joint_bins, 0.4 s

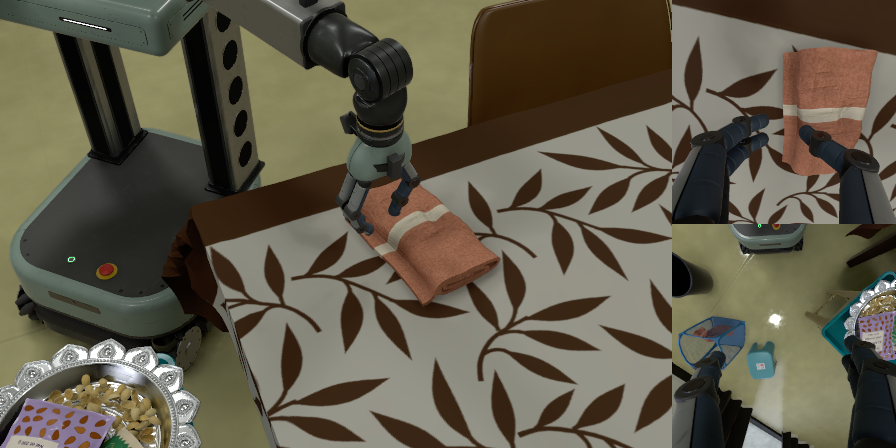R joints -21 104 260 0 -104 -69, 666 71 993, 0 0 -100, 0 100 0, 126, tips 0 -75 146, 12 74 147, -12 74 147. L joints 64 91 241 0 -91 -101, 341 764 843, 0 0 -100, -80 60 0, 33, tips 0 25 145, 12 -24 146, -12 -25 146. Torso joints 567. Camera 1093 1054 1673, -62 -30 -72, -39 92 -4

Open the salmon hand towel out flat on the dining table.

128 128 128 128 128 128 255 128 128 128 128 128 128 128 128 128 127 113 136 128 143 134 58 128 130 128 128 128 128 128 128 129 128
